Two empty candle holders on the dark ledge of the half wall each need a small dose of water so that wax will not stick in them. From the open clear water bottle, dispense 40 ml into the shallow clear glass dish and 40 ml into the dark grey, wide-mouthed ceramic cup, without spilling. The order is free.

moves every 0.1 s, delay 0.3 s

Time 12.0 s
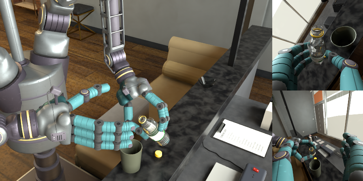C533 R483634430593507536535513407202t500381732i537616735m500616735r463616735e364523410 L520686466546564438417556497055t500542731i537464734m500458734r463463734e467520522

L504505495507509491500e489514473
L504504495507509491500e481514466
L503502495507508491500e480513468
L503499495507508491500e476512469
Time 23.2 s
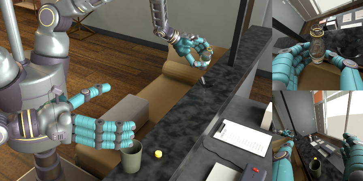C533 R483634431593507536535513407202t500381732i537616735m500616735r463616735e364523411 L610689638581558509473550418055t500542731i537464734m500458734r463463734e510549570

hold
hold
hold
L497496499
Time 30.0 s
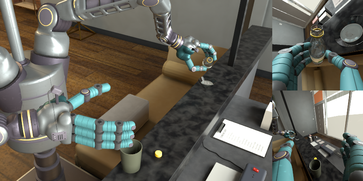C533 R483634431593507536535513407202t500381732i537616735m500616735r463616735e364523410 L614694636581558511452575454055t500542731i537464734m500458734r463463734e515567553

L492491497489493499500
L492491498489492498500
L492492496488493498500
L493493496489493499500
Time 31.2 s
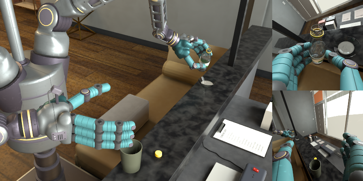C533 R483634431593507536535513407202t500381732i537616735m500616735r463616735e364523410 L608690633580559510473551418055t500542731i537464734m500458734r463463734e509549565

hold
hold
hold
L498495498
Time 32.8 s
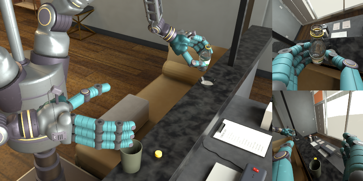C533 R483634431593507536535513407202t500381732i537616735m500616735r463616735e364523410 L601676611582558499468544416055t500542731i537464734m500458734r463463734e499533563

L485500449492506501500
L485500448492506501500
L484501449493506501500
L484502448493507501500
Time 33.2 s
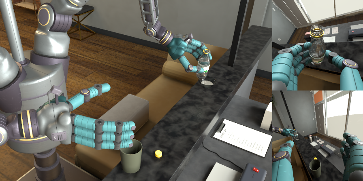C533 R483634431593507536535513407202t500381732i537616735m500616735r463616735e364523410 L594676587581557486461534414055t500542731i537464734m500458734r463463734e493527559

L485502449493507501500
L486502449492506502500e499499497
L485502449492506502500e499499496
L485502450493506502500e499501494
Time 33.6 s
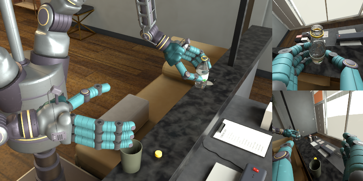C533 R483634430593507536535513407202t500381732i537616735m500616735r463616735e364523411 L588678566578557475454525415055t500542731i537464734m500458734r463463734e491526556

L484503450493507503500
L485503450493507503500
L485503450493506503500
L485505451494506503500
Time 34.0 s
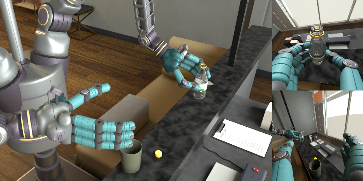C533 R483634430593507536535513407202t500381732i537616735m500616735r463616735e364523410 L581680544574556464447515416055t500542731i537464734m500458734r463463734e490525553

L486507454494506503500
L488510461495505503500
L490512468496504503500
L493515479497503502500
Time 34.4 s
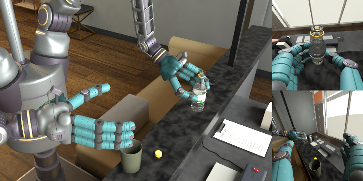C533 R483634430593507536535513407202t500381732i537616735m500616735r463616735e364523411 L576682526569556455441507419055t500542731i537464734m500458734r463463734e489526549

L495517488
L497516497499502500500
L498511501
L499507503
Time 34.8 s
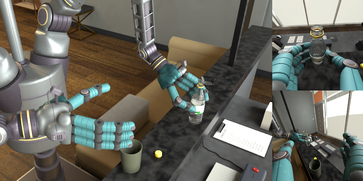C533 R483634430593507536535513407202t500381732i537616735m500616735r463616735e364523411 L572690513565556449438501422055t500542731i537464734m500458734r463463734e493533542

L499505502
L499502501
hold
hold
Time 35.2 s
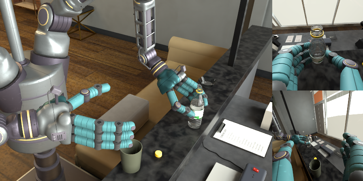C533 R483634430593507536535513407202t500381732i537616735m500616735r463616735e364523411 L572694512565555448437500423055t500542731i537464734m500458734r463463734e496537541

hold
hold
hold
L499498502
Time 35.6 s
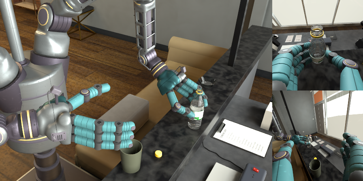C533 R483634430593507536535513407202t500381732i537616735m500616735r463616735e364523411 L572695512565556448437500423055t500542731i537464734m500458734r463463734e496538541

hold
hold
hold
L500498501t500487496i500507498m500507498r500507498
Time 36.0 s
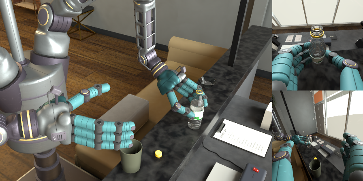C533 R483634430593507536535513407202t500381732i537616735m500616735r463616735e364523410 L572695513564556448437500423055t500542731i537464734m500458734r463463734e497538541

Lt500501500i500501500m500501500r500501500
L499498501i500499500m500499500r500499500
Lt500501500i500498500m500498500r500498500
Lt500501500i500498500m500497500r500497500
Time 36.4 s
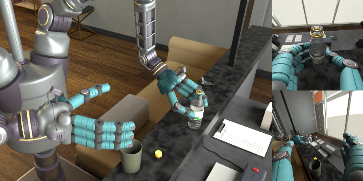C533 R483634430593507536535513407202t500381732i537616735m500616735r463616735e364523411 L572695513564556448437500423057t500543731i537464734m500458734r463463734e497539541

Lt500502500i500497500m500497500r500497500
Lt500509500i500487500m500492500r500489500
Lt500514500i500483500m500487500r500485500
Lt500518501i500481500m500484500r500481500
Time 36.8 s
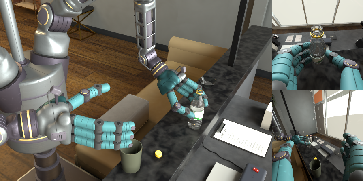C533 R483634430593507536535513407202t500381732i537616735m500616735r463616735e364523410 L572695513565556448437500423062t500545731i537461735m500455735r463460734e497538541

Lt500519501i500482500m500482500r500482500
Lt500519500i500482500m500482500r500481500
Lt500516500i500484500m500485500r500484500
Lm500492500r500490500
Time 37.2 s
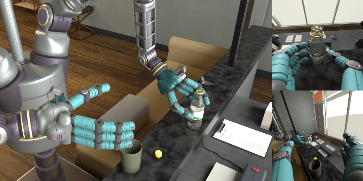C533 R483634430593507536535513407202t500381732i537616735m500616735r463616735e364523410 L572695513565556448437500423096t500562732i537440735m500438735r463441735e497538541

Lt500505500
hold
hold
hold
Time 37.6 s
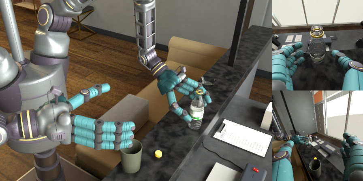C533 R483634430593507536535513407202t500381732i537616735m500616735r463616735e364523410 L572695513565556448437500423124t500577732i537425735m500425735r463426735e497538541

hold
hold
hold
L498497502
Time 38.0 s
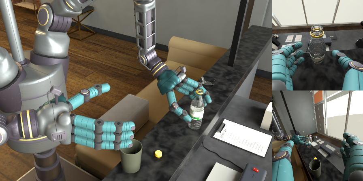C533 R483634430593507536535513407202t500381732i537616735m500616735r463616735e364523410 L572695513565556448437500423124t500577732i537425735m500425735r463425735e497538541

L495495503
L491492507
L486487511
L481482515
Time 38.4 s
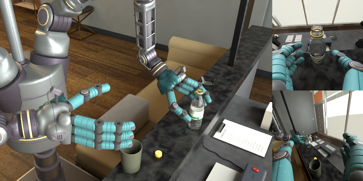C533 R483634430593507536535513407202t500381732i537616735m500616735r463616735e364523410 L571695513565556448437500423124t500577732i537425735m500425735r463425735e496538541

L475478519499500500500
L471473522
L469467525499502500500
L471463523499504500500
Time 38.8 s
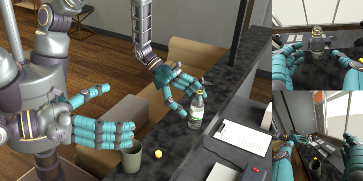C533 R483634430593507536535513407202t500381732i537616735m500616735r463616735e364523410 L566689518565556448437501422124t500577732i537425735m500425735r463425735e494533544

L475463520499506500500
L482466515499506501500
L487471511500505501500
L491478508500504500500
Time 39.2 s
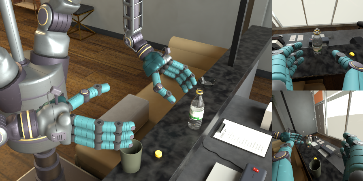C533 R483634430593507537535513407202t500381732i537616735m500616735r463616735e364523410 L554676528564555446435501424124t500577732i537425735m500425735r463425735e486521556

L493485505499504500500
L496491503
hold
hold
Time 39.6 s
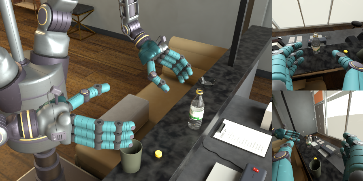C533 R483634430593507536535513407202t500381732i537616735m500616735r463616735e364523410 L548665532559556442430500429124t500577732i537425735m500425735r463425735e475508571

hold
L499498501
hold
hold
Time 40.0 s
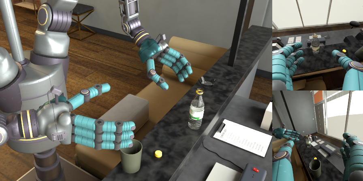C533 R483634430593507536535513407202t500381732i537616735m500616735r463616735e364523410 L548664532559555441429500429124t500577732i537425735m500425735r463425735e474508572

hold
hold
hold
hold
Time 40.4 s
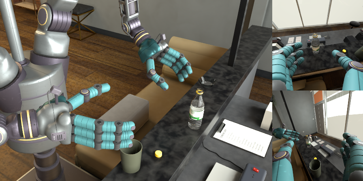C533 R483634430593507536535513407202t500381732i537616735m500616735r463616735e364523410 L548664533559555441429500429124t500577732i537425735m500425735r463425735e474508572

hold
hold
hold
hold
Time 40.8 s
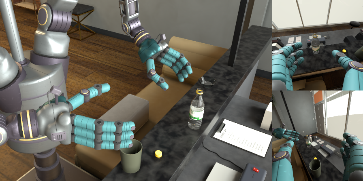C533 R483634430593507536535513407202t500381732i537616735m500616735r463616735e364523410 L548664533559555441429500429124t500577732i537425735m500425735r463425735e474508572

hold
hold
hold
hold
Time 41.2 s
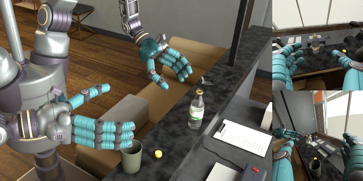C533 R483634430593507536535513407202t500381732i537616735m500616735r463616735e364523410 L548664533559555441429500429124t500577732i537425735m500425735r463425735e474508572

done
